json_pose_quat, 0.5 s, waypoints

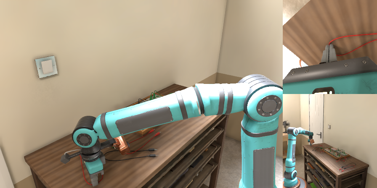R 406 536 12, 0 0 -100, 100 -5 0, 1. Base. Camera -186 695 632, 77 -48 -41, -54 -84 -1
{"arm": {"position": [0.406, 0.536, 0.012], "rotation": [0.001, 0.723, 0.690, 0.000], "gripper": 0.001}, "base": [0.000, 0.000, 0.000]}

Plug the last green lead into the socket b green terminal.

{"arm": {"position": [0.406, 0.534, 0.013], "gripper": 0.000}}
